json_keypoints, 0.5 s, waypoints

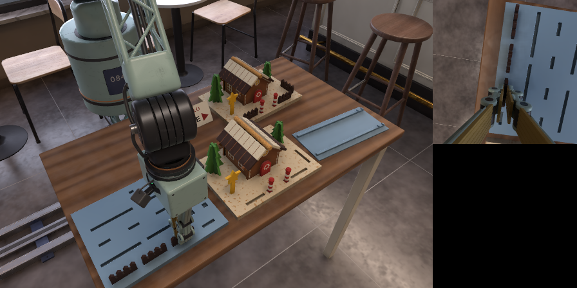R 910 -165 44, 0 0 -100, -100 -2 0, 6. Base. Camera 1289 -323 723, -59 40 -70, 57 82 -1
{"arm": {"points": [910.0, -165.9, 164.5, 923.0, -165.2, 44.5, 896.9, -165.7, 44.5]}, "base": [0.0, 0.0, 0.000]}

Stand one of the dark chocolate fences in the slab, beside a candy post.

{"arm": {"points": [910.1, -154.8, 194.8, 920.0, -154.7, 74.8, 900.0, -155.0, 74.8]}}
